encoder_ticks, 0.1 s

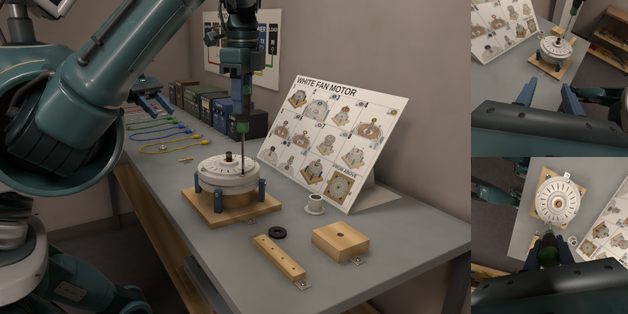R joints 141 22 -122 100 -45 78 113, 409 -82 264, 0 0 -100, 81 59 0, 29. L joints 93 104 -90 137 -50 48 -48, 325 230 193, 33 -77 -55, -92 -40 1, 48. Torso joints 322. Base. Camera 50 -731 436, 44 82 -36, 88 -47 0
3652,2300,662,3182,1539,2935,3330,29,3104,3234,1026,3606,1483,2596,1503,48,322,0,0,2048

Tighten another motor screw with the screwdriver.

3634,2310,698,3168,1522,2974,3201,1,3104,3234,1026,3605,1483,2596,1504,48,322,0,0,2048
